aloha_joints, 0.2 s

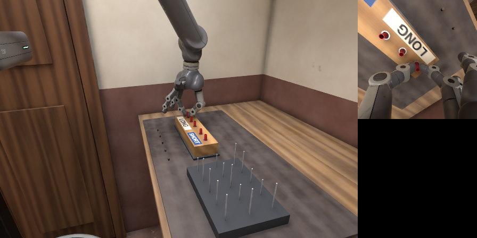R joints -7 63 12 82 -22 44 -124, 643 179 82, -6 6 -100, -69 72 9, 4, tips 0 -15 175, 30 94 177, 0 12 178, -30 95 176. Torso joints 924. Camera 399 -584 397, 24 89 -40, 96 -27 -3
[-0.125, 1.101, 0.204, 1.434, -0.376, 0.776, -2.169, 0.03, 0.000, -0.015, 0.175, 0.030, 0.094, 0.177, 0.000, 0.012, 0.178, -0.030, 0.095, 0.176, 0.924]

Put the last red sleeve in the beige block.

[-0.124, 1.103, 0.204, 1.432, -0.376, 0.777, -2.170, 0.00, 0.000, -0.012, 0.174, 0.030, 0.094, 0.177, 0.000, 0.006, 0.176, -0.030, 0.095, 0.176, 0.924]
